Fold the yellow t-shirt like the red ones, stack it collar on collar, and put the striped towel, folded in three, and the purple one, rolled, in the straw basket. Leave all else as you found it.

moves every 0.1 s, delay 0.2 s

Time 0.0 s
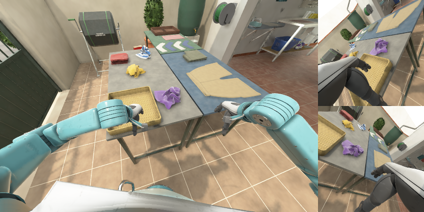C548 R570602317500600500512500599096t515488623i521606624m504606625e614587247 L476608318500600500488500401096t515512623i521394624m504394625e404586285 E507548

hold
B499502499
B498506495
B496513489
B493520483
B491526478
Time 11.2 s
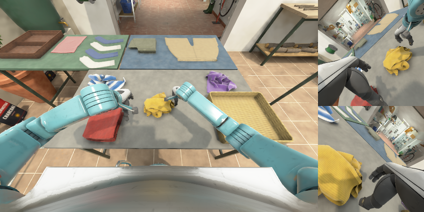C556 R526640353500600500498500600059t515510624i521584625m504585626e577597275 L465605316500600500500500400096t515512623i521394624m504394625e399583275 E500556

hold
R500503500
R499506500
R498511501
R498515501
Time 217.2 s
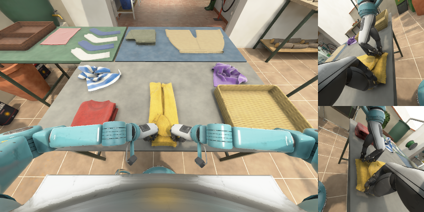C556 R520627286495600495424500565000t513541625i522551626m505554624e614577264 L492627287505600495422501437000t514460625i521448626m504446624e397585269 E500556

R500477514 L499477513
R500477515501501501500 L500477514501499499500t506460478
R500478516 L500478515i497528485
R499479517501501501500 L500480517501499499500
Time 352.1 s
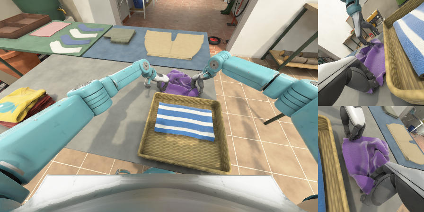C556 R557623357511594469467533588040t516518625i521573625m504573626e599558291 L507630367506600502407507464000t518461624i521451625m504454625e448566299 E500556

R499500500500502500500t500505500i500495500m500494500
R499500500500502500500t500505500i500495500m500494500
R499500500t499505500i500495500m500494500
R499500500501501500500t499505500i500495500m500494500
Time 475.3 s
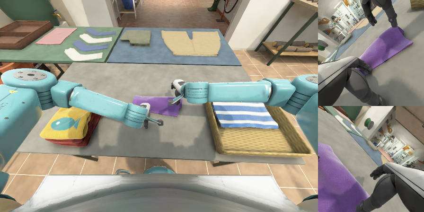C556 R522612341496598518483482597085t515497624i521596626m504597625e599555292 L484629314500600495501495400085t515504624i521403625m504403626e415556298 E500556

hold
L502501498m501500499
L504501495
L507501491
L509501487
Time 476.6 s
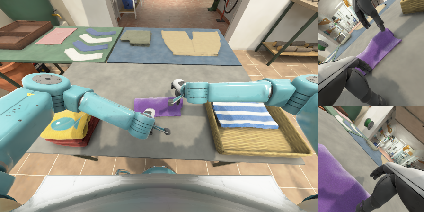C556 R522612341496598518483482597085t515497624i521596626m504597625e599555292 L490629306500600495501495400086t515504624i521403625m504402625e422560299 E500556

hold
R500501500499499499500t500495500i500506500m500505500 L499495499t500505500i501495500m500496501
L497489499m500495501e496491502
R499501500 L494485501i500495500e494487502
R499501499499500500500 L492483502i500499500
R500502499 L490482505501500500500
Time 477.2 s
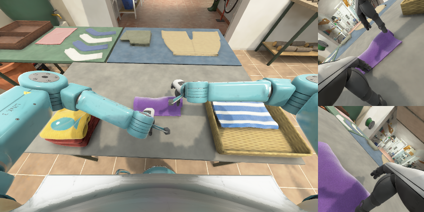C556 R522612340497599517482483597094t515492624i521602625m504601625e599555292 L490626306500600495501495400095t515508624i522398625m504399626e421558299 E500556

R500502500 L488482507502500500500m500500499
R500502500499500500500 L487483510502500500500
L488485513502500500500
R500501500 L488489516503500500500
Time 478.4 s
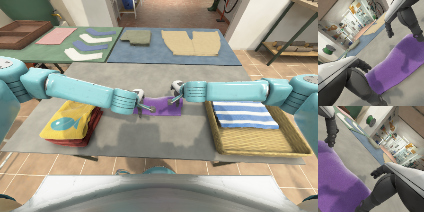C556 R522614340497599513483487598095t515492624i521602625m504601625e598555292 L477613325500600505501505400096t515509624i521398625m504398625e407546297 E500556

R500503500498500500500 L498504518503500500500e502499501
L499505517
R500502500 L500504515502500500500
L500502508
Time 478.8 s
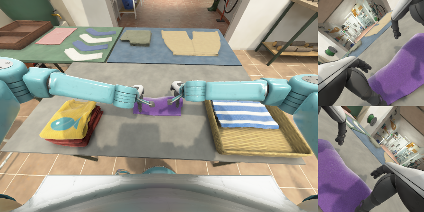C556 R522615340498599511482489598095t515492624i521602625m504601625e598555293 L476615334500600509501509400096t515509624i521398625m504398625e407546297 E500556

hold
L500500500
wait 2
R500503500499500500500 L500504501499500500500
R500507500498500500500 L500508503
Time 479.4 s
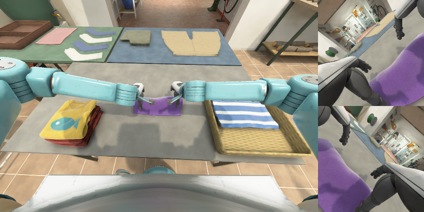C556 R522616340498599511482489598095t515492624i521602625m504601625e598556293 L476615337500599510501510401096t515509624i521398625m504398625e407547297 E500556

R500510500498500500500 L500510504498500500500
R500512499498500499500 L499511503498500500500
R499512499498500499500e496502502 L500512502498500500500
R499513500498500500500e496502501 L500513501498500500500
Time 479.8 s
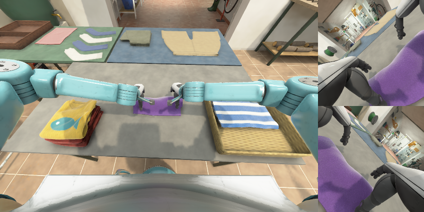C556 R522619340498600508482491598095t515492624i521602625m504601625e597557293 L476619338500600508501508400096t515509624i521398625m504398625e408548297 E500556

R500513501498500500500 L500513501498500500500
R501512500498500500500 L500512501498500500500
R500511500498500500500 L500511500498500500500
R500509500 L499509500
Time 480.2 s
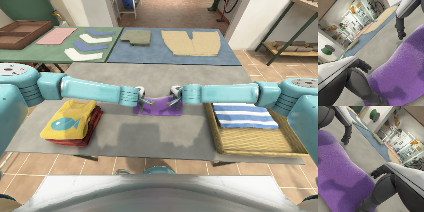C556 R522624340499600505482494598095t515492624i521602625m504601625e595558293 L476624339500600505501505400096t515509624i521398625m504398625e409551297 E500556

R500505500 L500505500
hold
hold
L500500500
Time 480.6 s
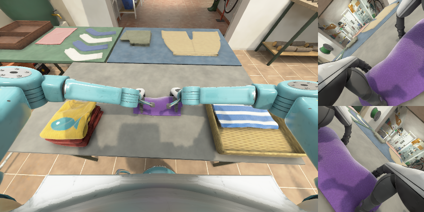C556 R522627340499600504482496598095t515492624i521602625m504601625e595560293 L476627338500600504501504400096t515509624i521398625m504398625e409553297 E500556

hold
Rt500506500i500496500m500494500 Lt500493500i500506500m500506500
Rt500511500i500491500m500489500 Lt500488500i500512500m500512500
Rt500512500i500489500m500488500 Lt500488500i500512500m500513500
Rt500510500i501490500m500488500 Lt500489500i500511500m500512500
Rt500511500i501489500m500488500 Lt500487500i500512500m500512500
Rt500512500i500490500m500488500 Lt500486500i500512500m500512500
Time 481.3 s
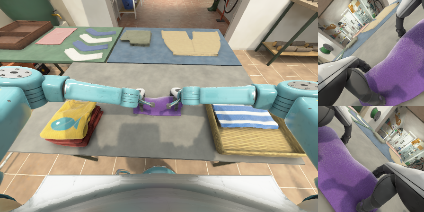C556 R522627340499600504482496598076t515501625i521594626m504592625e595560293 L476627338500600504501504400075t515498624i521409625m504408625e410553297 E500556

Rt500511500i500490500m500489500 Lt500488500i500511500m500511500
Rt500509500i500490500m500495500 Lt501487498i499508499m500504499
Rt500502500i500495500m500496500 Lt502473494i499517497m501509498
Rt500503500i500495500 L500501500499500500500t503463487i499525493m501513496
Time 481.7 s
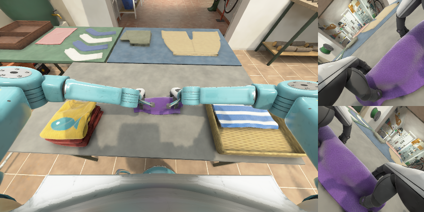C556 R522627340499600504482496598051t515514625i521582626m504578625e595560293 L476627338500600504501504400048t515485624i521422626m504422625e410553297 E500556

Rt500505499i500495499m500497499 Lt502471491i500521495
Rt501519496i499486497m500493498 Lt501483495i500515496m500510499
Rt502528492i499481495m500489497 L500501499t501493499i500510498m500506500
Rt501518496i499487498m500492499 Lt502498501i499506499m500504501
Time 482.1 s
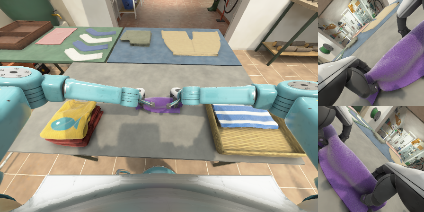C556 R522627340499600504482496598041t515518625i521575626m504575625e595560293 L476627339500600503501503400021t516466621i521431624m505429623e410553297 E500556

R500501500499500499500t500506499i500495499 Lt501500501i499504500
Rt499498501i500498500 Lt501501501i500504500
Rt499498501i501499500 Lt501501501i500503500
R501501500500500500500t498497501i500499501m500499501 Lt501501501i500502500m500502500
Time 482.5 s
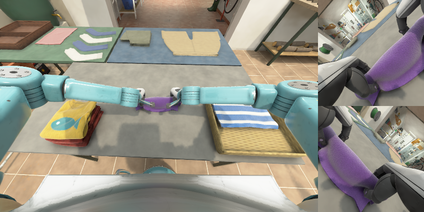C556 R522627340499600504482496598016t517534622i520564624m504566624e595560293 L476627338500600503501503400021t515468623i521433625m505432625e410553297 E500556

Rt499497501i500500501 Lt501501500
Rt499498501
L500501499t500499500
Rt499500500 Lt500499500i500501500
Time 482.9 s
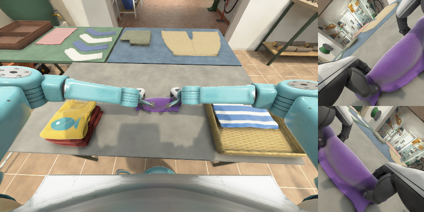C556 R522627340499600504482496598022t516528624i521565625m504566625e595560293 L476627338500600503501503400025t515473624i521433625m505433625e410553297 E500556

R500501500t499500500
Lt500499500
hold
Rt499500500i501500500 Li500501500
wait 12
R500497500503500501500 L500498500503500500500
R500493501506500501500 L499494501507500500500
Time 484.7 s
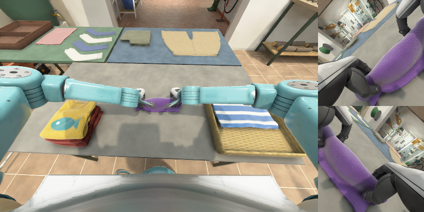C556 R522627340499600504482496598024t515526624i521565625m505565625e595560293 L476627338500600503501503400027t515475624i521433626m505433625e409553297 E500556

R500491502509500501500 L499491502509500500500e498498500
R500491503510500502500 L500490503509500500500e499498500
R501491503510500502500 L500490503510500500500e499500500
R500491503511500502500 L499492503511500500500e499503499
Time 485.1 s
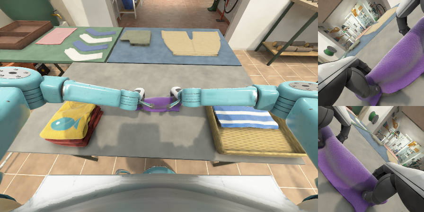C556 R522625340498599511482489598024t515526624i522565625m504565625e596560292 L476625339500599511501511401027t515475624i521433626m505433625e409552297 E500556

R499493503512500502500 L499493503512500500500e500504499
R500494503512500502500 L500493503512500500500
R501494504512500502500 L500494503513500500500
R500495504512500502500 L500496504513500500500t500499500
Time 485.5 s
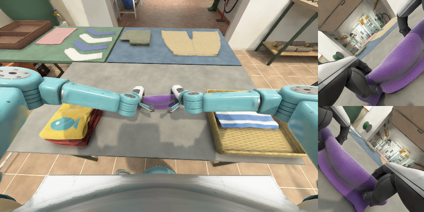C556 R521621342495596527483473595024t515526624i522565625m504565625e598562290 L476621341500596527501527404027t515475624i521433626m505433625e408553296 E500556

R499497503512500503500e501508496 L499497504512500500500
R499499502512500503500 L499498503512500500500
R500500502512500502500 L500500502512500500500
R500500502512500502500 L500500502512500500500e506508500
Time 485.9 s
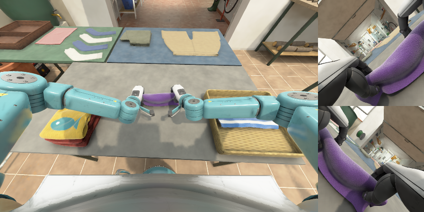C556 R521619344492590543484456588024t515526624i522565625m504565625e599566288 L476619343500590544501544410027t515475625i521433626m505433625e409556296 E500556

R500500502511500502500 L500500502511500500500
R500500502510500501500 L500500502510500500500
R500501501509500501500 L499501501509499500500
R500501500507500501500 L499501501508500501500
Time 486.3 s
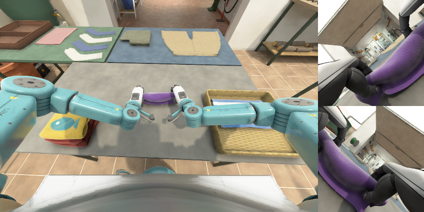C556 R521618346489581558486441580024t515526624i522565625m504565625e599570285 L476618344500581558501558419027t515475625i521433626m505433625e411560295 E500556

R501500501504500501500
L500500500502500500500
R500500500
hold
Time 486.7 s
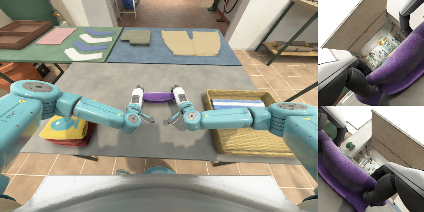C556 R521618346488574566487433573024t515526624i522565625m505565625e598573284 L475618345500574567500567426027t515475625i521433626m505433625e412563295 E500556

hold
hold
R500499498501500500500 L500499498
R500498496502500500500 L500498496501500500500
R501499494 L501499494502500500500
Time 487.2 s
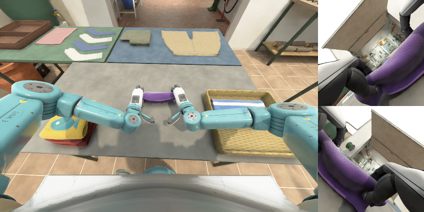C556 R521618346488574566487433573024t515526624i522565625m504565625e598573284 L476618345500574567501567426027t515475625i521433626m505433625e412563295 E500556

R501500493501500501500 L501500493
R501502493502500501500 L501502493501500500500
R501503492e500501499 L500503492501500500500
R500504492 L501504492
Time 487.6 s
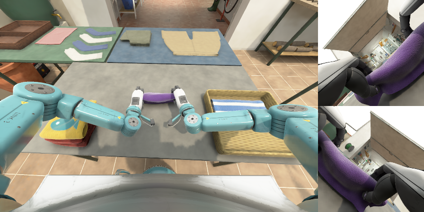C556 R521618344487573568487431571024t515526624i522565625m505565625e599574283 L476618342500573569500569427027t515475625i521433626m505433625e412564294 E500556

R500504492 L501504492501500500500
R501506492 L501505492e499510495
R501506493 L501505492e498511494
R500505493 L500506492
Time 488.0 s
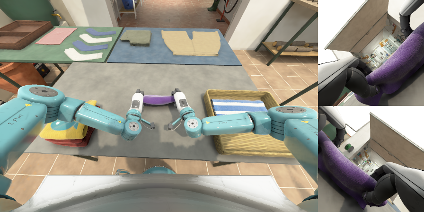C556 R522619341487572568487431571024t515526624i522565625m504565625e599575282 L476619339500572569500569428027t515475625i521433626m505433625e413566294 E500556

R501506492 L500506493
R501506492 L501506493
R501505493 L501505493499500500500e499509494
R501505493499500500500 L501505493e497510492
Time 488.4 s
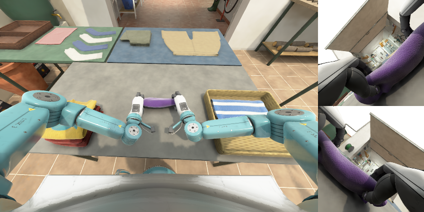C556 R522622337487572568487431571024t515526624i522565625m505565625e599577281 L476622336500572569501569428027t515475625i521433626m505433625e412570292 E500556

R500505493 L500505493499500500500e497509493
R500504494499500499500 L500504494499500500500
R500503494498500499500 L501504494499500500500
R501503494 L501503494499500500500
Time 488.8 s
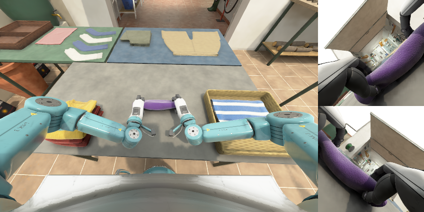C556 R522624335487573568487431571024t515526624i522565625m505565625e599578280 L477624333500573568501568427027t515475625i521433626m505433625e412574289 E500556

R501502495499500500500 L501502495498500500500
L500501497
hold
R500501500
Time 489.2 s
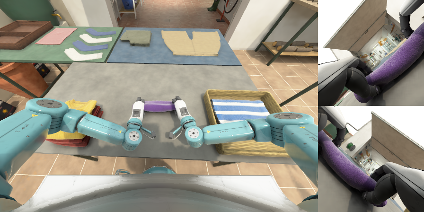C556 R523625332488574566487433573024t515526624i522565625m505565625e600579279 L477625331500574567501567426027t515475625i521433626m505433625e412575288 E500556

hold
hold
R500495500499500500500 L500495500
R500490500 L500491500499500500500
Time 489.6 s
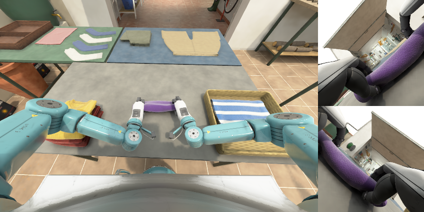C556 R523625332488574566487433573024t515526624i522565625m505565625e600579279 L477625331500574567501567426027t515475625i521433626m505433625e412575288 E500556

R500487501498500500500 L500487501498500500500
R500486501497500499500 L500486501497500500500
R500484500496500499500e504488506 L500484501496500500500
R500483500495500499500e504487507 L500483500495500500500
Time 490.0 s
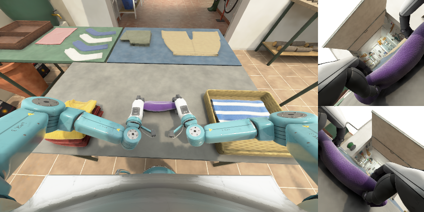C556 R523621332488576564487435574024t515526624i522565625m505565625e601578279 L477621331500576565501565424027t515475625i521433626m505433625e410574289 E500556

R500482501493501499500e503487507 L500482501493501500500
R500482501492501499500e502486507 L500482503492501500500
R500481501491502498500 L500482504490501500500
R500481501490502498500 L500482503489502500500e492479505
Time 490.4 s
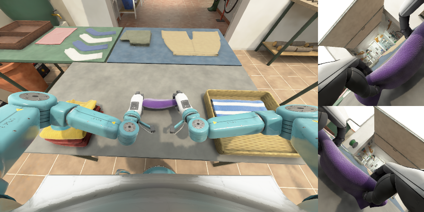C556 R523614332490581558486441580024t515526624i522565625m505565625e602572282 L477614331500581558500558419027t515475625i521433626m505433625e408569290 E500556

R499482500490501498500 L500481503491502500500
R500483500491501499500 L500482503492501500500
R500484502493500499500 L500484502493500500500
R500485502494500499500 L500485502494500500500
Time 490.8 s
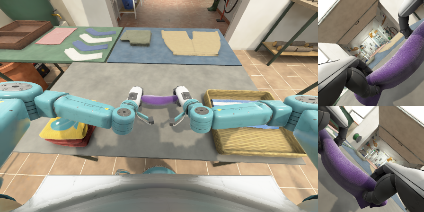C556 R523607332493588546486453587024t515526624i522565625m505565625e603566285 L477607332501588547498547412027t515475625i521433626m505434625e405561292 E500556

R500487502495500499500 L500487502495500500500
R500488502496500499500 L500488502496500500500
R500493501
L500498500
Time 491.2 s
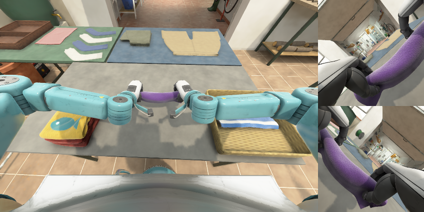C556 R523601332494592538486461591024t515526624i522565625m505565625e603561287 L477601332501592539498539408027t515475625i521433626m505434625e403556293 E500556

hold
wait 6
B499498500
B498492500
B496483500
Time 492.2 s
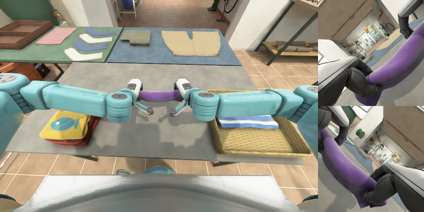C556 R523600332494593537486462592024t515526624i522565625m505565625e603560288 L477600332501593538498538407027t515475625i521433626m505434625e403555293 E500556

B494474500
B491467499
B489460499
B487453500
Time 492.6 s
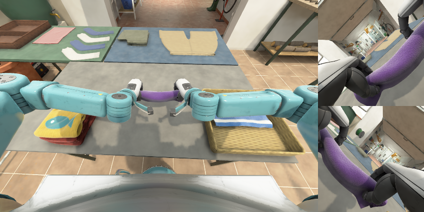C556 R523600332495593537486462592024t515526624i522565625m505565625e601560288 L477600332501593538498538407027t515475625i521433626m505434625e401555293 E500556

B486447500
B485442499
B484439499
B483437499
